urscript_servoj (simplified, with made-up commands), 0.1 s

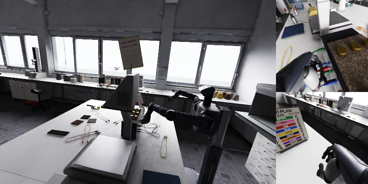R joints 137 88 -115 131 -108 83 -77, 458 -360 223, 31 37 -88, 64 -76 -10, 7, tips 18 32 107, 18 63 108, 7 44 74, -10 40 66, -22 39 60. L joints 101 26 -104 78 -109 97 -15, 664 217 123, 47 -9 -88, 23 -95 22, 2, tips 18 -34 106, 19 -57 108, 7 -45 63, -10 -43 56, -22 -42 52. Torso joints 722. Base. Camera 336 1308 761, 33 -91 -25, -93 -36 7
right: servoj([2.3952, 1.5347, -2.0074, 2.2796, -1.8879, 1.4553, -1.3521])
right: rq_move(238)
right: set_thumb([0.018, 0.032, 0.107])
right: set_index([0.018, 0.063, 0.108])
right: set_middle([0.007, 0.044, 0.074])
right: set_ring([-0.010, 0.040, 0.066])
right: set_little([-0.022, 0.039, 0.060])
left: servoj([1.7624, 0.4618, -1.8232, 1.3659, -1.9020, 1.6892, -0.2682])
left: rq_move(250)
left: set_thumb([0.018, -0.034, 0.106])
left: set_index([0.019, -0.057, 0.108])
left: set_middle([0.007, -0.045, 0.063])
left: set_ring([-0.010, -0.043, 0.056])
left: set_little([-0.022, -0.042, 0.052])
set_torso([0.722])
set_base([0.000, 0.000, 0.0000])

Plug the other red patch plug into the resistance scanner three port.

right: servoj([2.3941, 1.5323, -2.0085, 2.2777, -1.8883, 1.4537, -1.3514])
right: rq_move(237)
right: set_index([0.018, 0.064, 0.108])
right: set_little([-0.021, 0.039, 0.060])
left: servoj([1.7601, 0.4563, -1.8234, 1.3479, -1.9028, 1.6844, -0.2799])
left: rq_move(255)
left: set_thumb([0.019, -0.042, 0.102])
left: set_index([0.020, -0.049, 0.103])
left: set_middle([0.007, -0.045, 0.064])
left: set_ring([-0.010, -0.043, 0.057])
left: set_little([-0.022, -0.041, 0.052])
set_base([0.000, 0.000, -0.0001])
